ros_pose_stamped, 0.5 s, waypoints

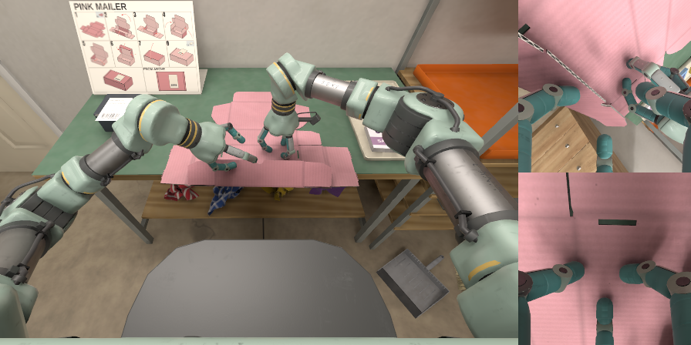R 585 -60 14, 1 0 -100, -87 50 -1, 39, tips 0 -31 144, 22 13 143, -23 13 143. L 504 48 78, 30 -62 -73, 94 5 34, 65, tips 0 43 147, 31 -18 145, -37 -22 147. Base. Head 0 52. Camera 98 0 525, 61 0 -79, 0 -100 0
right_pose: {position: {x: 0.5854, y: -0.0599, z: 0.0144}, orientation: {x: -0.502, y: 0.865, z: -0.001, w: 0.005}}
right_gripper: {position: 0.0390}
right_thumb: {thumb_x: 0.0000, thumb_y: -0.0309, thumb_z: 0.1438}
right_index: {index_x: 0.0217, index_y: 0.0127, index_z: 0.1431}
right_middle: {middle_x: -0.0230, middle_y: 0.0133, middle_z: 0.1434}
left_pose: {position: {x: 0.5042, y: 0.0476, z: 0.0776}, orientation: {x: 0.681, y: 0.632, z: -0.110, w: 0.353}}
left_gripper: {position: 0.0651}
left_thumb: {thumb_x: 0.0000, thumb_y: 0.0430, thumb_z: 0.1468}
left_index: {index_x: 0.0309, index_y: -0.0181, index_z: 0.1453}
left_middle: {middle_x: -0.0371, middle_y: -0.0215, middle_z: 0.1468}
base: {forward: 0.0000, left: 0.0000, turn_left: 0.000}
head: {pan: 0.000, tilt: 0.908}

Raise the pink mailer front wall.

right_pose: {position: {x: 0.5823, y: -0.0603, z: 0.0053}, orientation: {x: -0.502, y: 0.865, z: -0.001, w: 0.000}}
right_gripper: {position: 0.0520}
right_thumb: {thumb_x: 0.0000, thumb_y: -0.0351, thumb_z: 0.1462}
right_index: {index_x: 0.0296, index_y: 0.0174, index_z: 0.1462}
right_middle: {middle_x: -0.0287, middle_y: 0.0167, middle_z: 0.1458}
left_pose: {position: {x: 0.4462, y: 0.0612, z: 0.0993}, orientation: {x: 0.655, y: 0.592, z: -0.145, w: 0.447}}
left_gripper: {position: 0.0780}
left_thumb: {thumb_x: 0.0000, thumb_y: 0.0445, thumb_z: 0.1468}
left_index: {index_x: 0.0505, index_y: -0.0210, index_z: 0.1472}
left_middle: {middle_x: -0.0381, middle_y: -0.0221, middle_z: 0.1468}
base: {forward: 0.0001, left: 0.0000, turn_left: 0.000}
